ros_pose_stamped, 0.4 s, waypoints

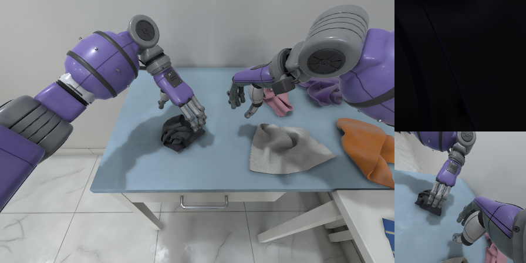R 488 -115 962, 0 -1 -100, 81 58 -1, 28, tips 15 25 124, 21 69 125, 4 69 125, -13 69 121. L 512 55 902, 0 0 -100, 62 79 0, 96, tips 15 24 116, 21 -118 117, 4 -118 118, -12 -119 114. Base. Head 0 52. Camera 174 0 1264, 62 0 -78, 0 -100 0
right_pose: {position: {x: 0.4881, y: -0.1152, z: 0.9625}, orientation: {x: 0.458, y: 0.889, z: -0.005, w: 0.002}}
right_gripper: {position: 0.0282}
right_thumb: {thumb_x: 0.0150, thumb_y: 0.0253, thumb_z: 0.1244}
right_index: {index_x: 0.0210, index_y: 0.0685, index_z: 0.1253}
right_middle: {middle_x: 0.0040, middle_y: 0.0685, middle_z: 0.1253}
right_ring: {ring_x: -0.0128, ring_y: 0.0685, ring_z: 0.1214}
left_pose: {position: {x: 0.5124, y: 0.0554, z: 0.9021}, orientation: {x: 0.326, y: 0.945, z: -0.001, w: 0.001}}
left_gripper: {position: 0.0960}
left_thumb: {thumb_x: 0.0151, thumb_y: 0.0242, thumb_z: 0.1161}
left_index: {index_x: 0.0208, index_y: -0.1177, index_z: 0.1170}
left_middle: {middle_x: 0.0040, middle_y: -0.1183, middle_z: 0.1181}
left_ring: {ring_x: -0.0123, ring_y: -0.1190, ring_z: 0.1141}
base: {forward: 0.0000, left: 0.0000, turn_left: 0.000}
head: {pan: -0.002, tilt: 0.902}

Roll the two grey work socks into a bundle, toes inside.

right_gripper: {position: 0.0287}
right_thumb: {thumb_x: 0.0151, thumb_y: 0.0247, thumb_z: 0.1245}
right_index: {index_x: 0.0211, index_y: 0.0688, index_z: 0.1254}
right_middle: {middle_x: 0.0039, middle_y: 0.0684, middle_z: 0.1252}
right_ring: {ring_x: -0.0129, ring_y: 0.0684, ring_z: 0.1218}
left_pose: {position: {x: 0.5128, y: 0.0559, z: 0.8370}, orientation: {x: 0.326, y: 0.945, z: -0.001, w: 0.000}}
left_thumb: {thumb_x: 0.0150, thumb_y: 0.0242, thumb_z: 0.1156}
left_index: {index_x: 0.0208, index_y: -0.1185, index_z: 0.1169}
left_middle: {middle_x: 0.0040, middle_y: -0.1183, middle_z: 0.1183}
head: {pan: -0.002, tilt: 0.901}
